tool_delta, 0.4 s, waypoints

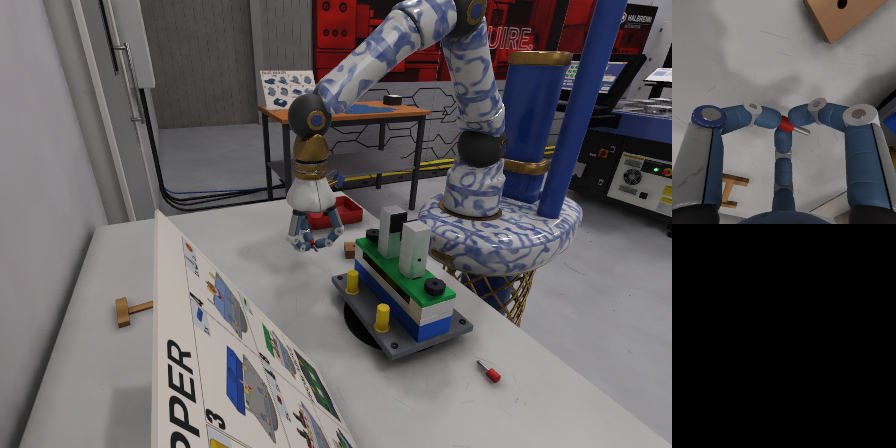R -44 349 616, 0 100 0, 42 0 -91, 10, tips 0 -12 132, 13 6 133, -12 6 133. Base. Camera 394, 1 44 90, 100 -2 0

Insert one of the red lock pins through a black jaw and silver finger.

R539560411497500501490t500502499i495499498m505498497 B500500500
